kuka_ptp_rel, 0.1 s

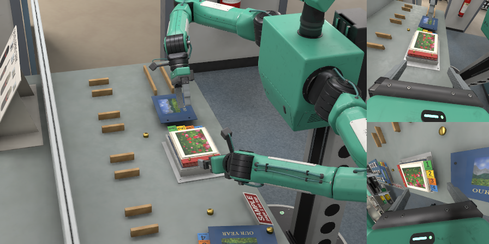R joints 79 60 -80 132 -82 59 69, 429 -120 120, 1 60 -80, -2 -80 -60, 100. L joints 107 80 -120 128 139 -44 107, 416 215 124, -1 -84 -54, -100 1 0, 110. Torso joints 625. Base. Camera 924 1451 1170, -25 -79 -57, -96 28 3

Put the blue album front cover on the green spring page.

R: PTP_REL {A1 -2.76, A2 5.18, A3 1.78, A4 -1.01, A5 6.97, A6 -2.01, A7 -9.02}
